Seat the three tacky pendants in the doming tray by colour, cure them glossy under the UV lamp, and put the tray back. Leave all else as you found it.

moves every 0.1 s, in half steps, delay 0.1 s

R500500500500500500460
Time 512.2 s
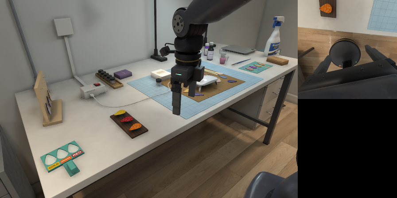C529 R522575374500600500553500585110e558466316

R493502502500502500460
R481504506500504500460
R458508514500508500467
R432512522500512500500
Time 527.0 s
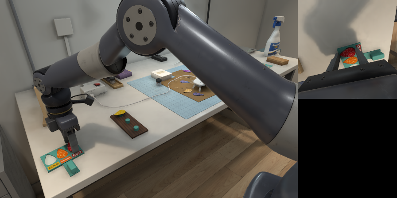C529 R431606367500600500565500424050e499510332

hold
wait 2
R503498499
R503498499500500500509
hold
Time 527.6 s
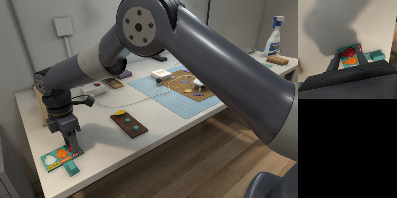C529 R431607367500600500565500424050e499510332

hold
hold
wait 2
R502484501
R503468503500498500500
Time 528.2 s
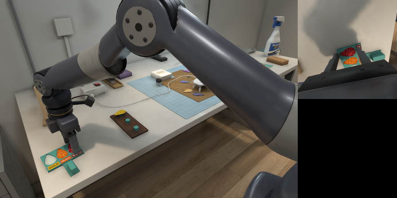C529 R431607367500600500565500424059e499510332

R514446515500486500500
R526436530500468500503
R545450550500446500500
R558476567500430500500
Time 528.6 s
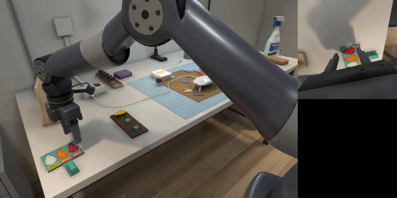C529 R434597370500600500574500433061e502505333

R562492573500424500500
R562496573500420500500
R562498575500420500500
R564498575500418500500
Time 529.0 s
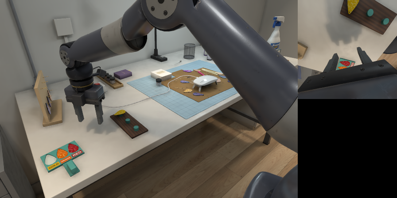C529 R445594383500600500597500474062e509501340

R561500572500422500500
R559500570500424500500
R550506558500436500500
R541510547501448498500
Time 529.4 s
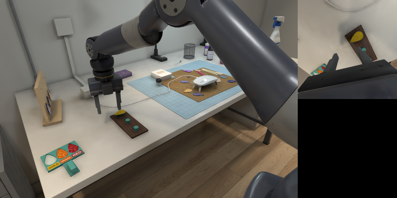C529 R460594402500600500592500540062e516502348

R526514530501466498500
R515514513500482500500
R505508504
hold
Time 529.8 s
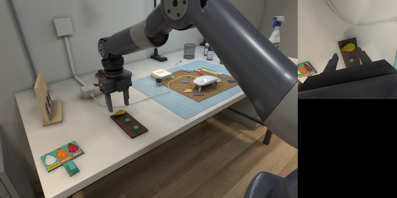C529 R466597409500600499577500563062e518504352

hold
hold
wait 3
R499508502502500501497
R499518504
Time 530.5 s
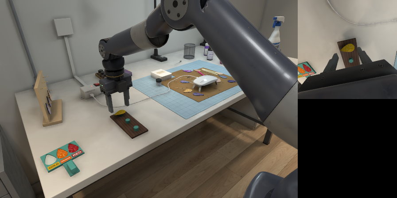C529 R466598409500600500577500564062e518504352

R501524503
R501522503
R502516501
R500510500
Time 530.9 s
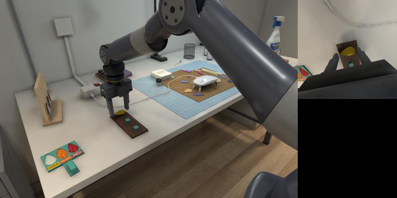C529 R465603410500600500577500564059e517507353

hold
hold
R503498499500500500489
hold
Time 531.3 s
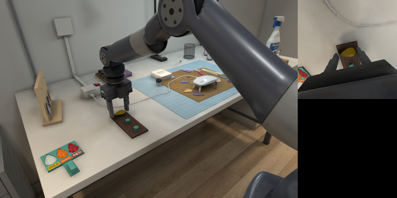C529 R465604410500600500577500564058e517507354

hold
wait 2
R500498500500500500497
hold
hold
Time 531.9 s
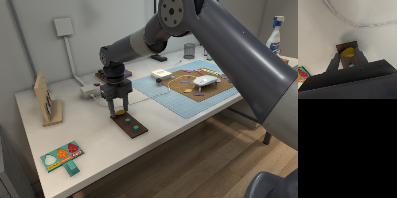C529 R465604410500600500577500564050e517507354

hold
R499486496500502500500
R494472487500510500500
R471466465500528500500
R450470442500546500500
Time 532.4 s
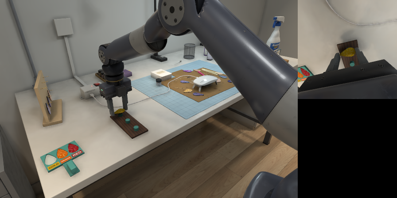C529 R465601409500600500579500561050e517506353

R431482421500562500500
R422492409500574500500
R419496406499578502500
R420496404499578502500
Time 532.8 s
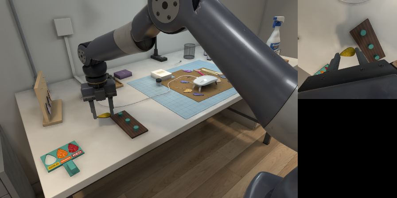C529 R451597393501600500598499522050e510504344

R419498406500578500500
R419498406500578500500
R424500410500574500500
R427500415499570502500
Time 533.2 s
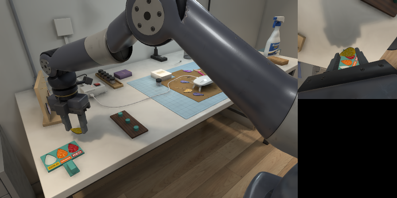C529 R433597373501600500593499464050e501507334

R439510430499560502500
R455518445499546502500
R474522470500526500500
R491520489500512500500
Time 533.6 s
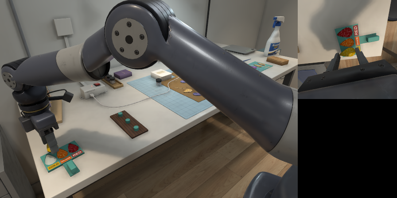C529 R419599357500600500569500428050e494514327

R501512498
R503502499
hold
hold
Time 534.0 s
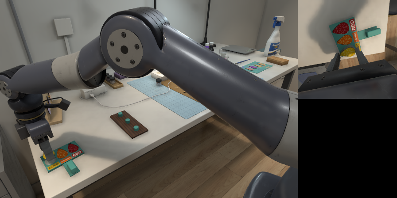C529 R418602355501600500565499424050e492516326

hold
R500506500
R501514498
R503518499
R503516499
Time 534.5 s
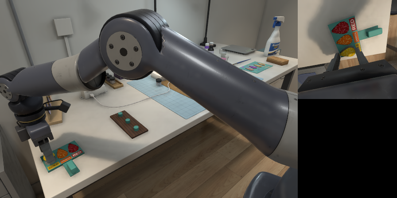C529 R418604355501600500565499424050e492517326

R502512501
R502508501
hold
hold
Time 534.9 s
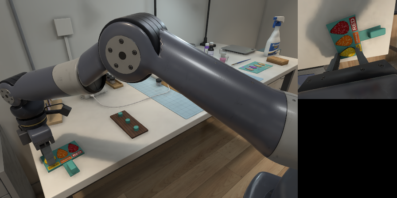C529 R418607355501600500565499424050e491519326

hold
hold
R503498499500500500509
hold
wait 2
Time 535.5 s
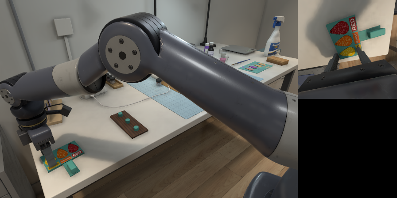C529 R418607355501600500565499424059e491518326

hold
hold
R502486501499496502500
R502470501499490502525
R504456501500466500500
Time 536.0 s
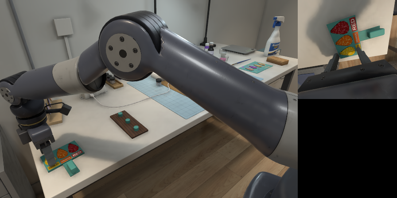C529 R418605355500600500567500425059e492518326

R507452498500438500500
R517462493500424500500
R528476486500422500500
R538488481500422500500
